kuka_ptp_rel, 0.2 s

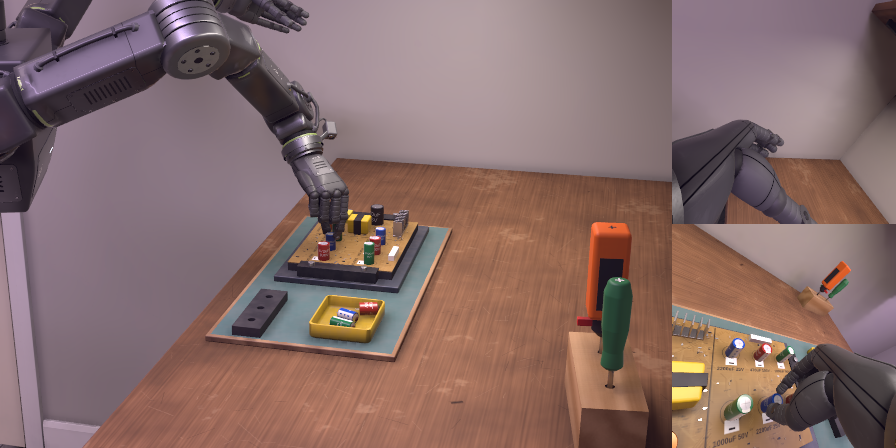R joints 117 2 -134 86 93 -79 135, 560 -78 885, 2 -2 -100, 49 -87 3, 6, tips 13 27 105, 13 53 106, 6 37 55, -8 35 49, -18 35 44. L joints 155 54 -134 131 -124 76 -9, 529 241 1156, 83 -33 -45, -34 -94 7, 81, tips 13 10 103, 18 -89 104, 3 -89 105, -11 -90 102, -24 -88 86. Torso joints 635. Camera 402 -1690 1480, 10 94 -34, 99 -10 0

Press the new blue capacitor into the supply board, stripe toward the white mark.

R: PTP_REL {A1 3.35, A2 1.75, A3 0.77, A4 2.29, A5 -0.43, A6 1.46, A7 -10.17}
R: GRIP(5.8)
R: SET_thumb({thumb_x 0.8, thumb_y 0.3, thumb_z 0.2})
L: PTP_REL {A1 -0.01, A2 -0.09, A3 0.05, A4 -0.16, A5 0.11, A6 -0.05, A7 -0.09}
